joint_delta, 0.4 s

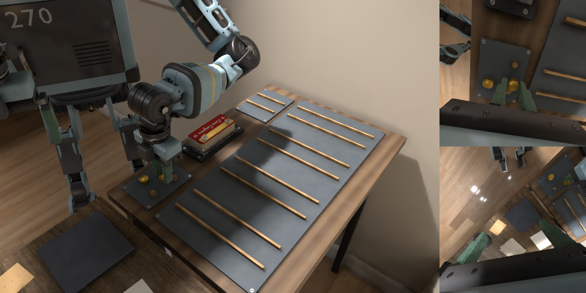R joints 98 27 -82 106 -94 96 -101, 425 -81 254, 0 0 -100, 0 100 0, 110. L joints 47 34 -58 111 45 -99 0, 369 161 43, 0 1 -100, 87 50 0, 24. Torso joints 488. Base. Camera 976 110 627, -73 24 -64, 32 95 -2

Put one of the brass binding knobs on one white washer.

R502500501501501501501500 L453664549657563512512492 B500500500
